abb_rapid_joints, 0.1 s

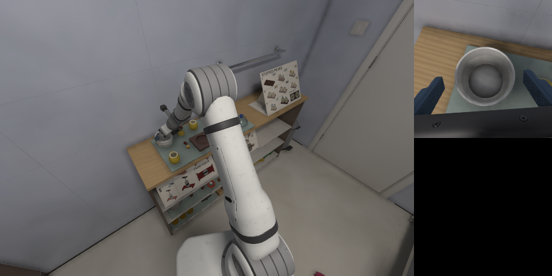R joints -17 38 101 -108 -19 -94, 683 261 908, 44 45 -77, 71 -70 -1, 110. Torso joints 467. Camera 4 137 1502, 71 -11 -70, -16 -99 0
MoveAbsJ [-16.9,37.6,100.7,-107.8,-18.7,-93.8], vmax, fine, tool0;
g_MoveTo 110.0;
Set_torso [467.1];

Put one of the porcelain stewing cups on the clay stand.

MoveAbsJ [-17.2,40.6,99.7,-102.0,-18.0,-99.7], vmax, fine, tool0;
